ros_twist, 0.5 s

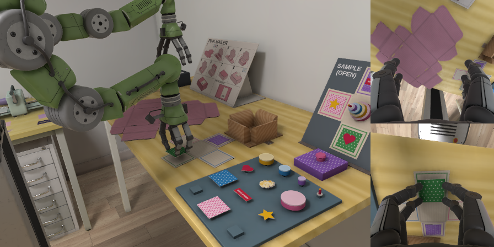R 393 -64 42, 0 -1 -100, -12 99 -1, 38, tips 18 -26 146, 18 28 147, -18 29 146, -18 -30 147. L 575 273 249, 0 0 -100, 31 -95 0, 126, tips 18 74 147, 18 -74 147, -18 -74 147, -18 74 147. Base. Camera 58 -827 476, 40 83 -39, 87 -48 -10

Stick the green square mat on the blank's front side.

right_twist: {linear: {x: 0.000, y: 0.001, z: -0.015}, angular: {x: 0.00, y: 0.00, z: -0.02}}
right_gripper: {position: 0.024}
right_thumb: {thumb_x: 0.000, thumb_y: 0.000, thumb_z: 0.000}
right_index: {index_x: 0.000, index_y: 0.000, index_z: 0.000}
right_middle: {middle_x: 0.000, middle_y: 0.000, middle_z: 0.000}
right_ring: {ring_x: 0.000, ring_y: 0.000, ring_z: 0.000}
left_twist: {linear: {x: 0.000, y: -0.001, z: 0.000}, angular: {x: 0.00, y: 0.00, z: 0.00}}
left_gripper: {position: 0.126}
left_thumb: {thumb_x: 0.000, thumb_y: 0.000, thumb_z: 0.000}
left_index: {index_x: 0.000, index_y: 0.000, index_z: 0.000}
left_middle: {middle_x: 0.000, middle_y: 0.000, middle_z: 0.000}
left_ring: {ring_x: 0.000, ring_y: 0.000, ring_z: 0.000}
cmd_vel: {linear: {x: 0.000, y: 0.000}, angular: {z: 0.000}}
